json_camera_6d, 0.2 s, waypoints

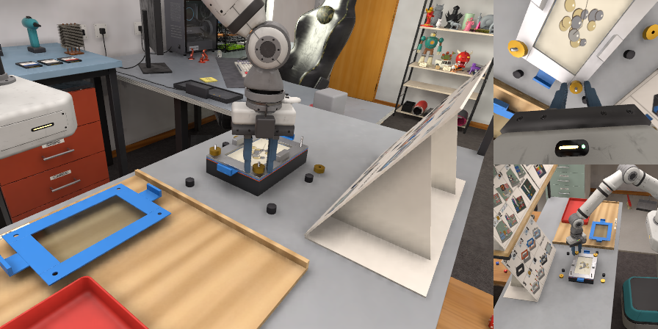R 23 2 651, -6 88 47, 100 1 10, 32. Base. Camera 369, 6 -88 -47
{"arm": {"position": [0.023, 0.002, 0.651], "rotation": [-0.077, -0.477, 0.876, 0.995, 0.014, 0.095], "gripper": 0.032}, "base": [0.000, 0.000, 0.000]}

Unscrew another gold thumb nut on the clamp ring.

{"arm": {"position": [0.023, 0.002, 0.651], "rotation": [0.415, -0.410, 0.812, 0.908, 0.243, -0.341], "gripper": 0.032}, "base": [0.000, 0.000, 0.000]}
